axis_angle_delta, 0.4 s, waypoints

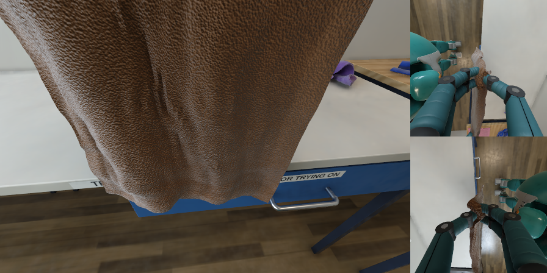R 325 -110 1214, 6 -1 -100, -100 -1 -6, 0, tips 0 -8 146, 12 6 146, -12 7 147. L 331 102 1216, 7 0 -100, 100 0 7, 0, tips 0 12 146, 12 -5 147, -12 -5 146. Base. Head -6 40. Camera 193 -9 1053, 76 -8 -64, -10 -100 0

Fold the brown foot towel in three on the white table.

right position: -0.1 0.0 -9.2; rotation: 0.07 1.00 0.02 5.1; thumb: 0.0 2.6 -1.5; index: 0.0 -1.7 -0.9; middle: 0.0 -2.0 -1.0
left position: -0.2 0.0 -9.3; rotation: 0.01 1.00 0.01 4.8; thumb: 0.0 -2.5 -1.4; index: 0.0 1.9 -1.0; middle: 0.0 1.7 -0.9
base: 0.0 0.0 0.0
